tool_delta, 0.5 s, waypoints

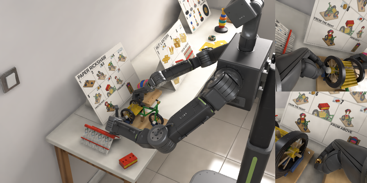R -11 1190 1452, -19 92 -35, -88 0 48, 5, tips 13 26 105, 13 49 106, 5 37 57, -8 34 52, -18 33 46. L -74 1149 1282, 64 39 66, 74 -53 -41, 0, tips 8 -39 102, 18 -40 104, 5 -37 58, -8 -35 51, -18 -34 46. Base. Camera 1984, 0 60 80, 100 0 0

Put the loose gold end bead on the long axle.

R506499489500500500495t500509497i501492497m500500497r500500497l500501498 L500500500500500500501t503499500i500500501m500500500r500500500l500500500 B500500500
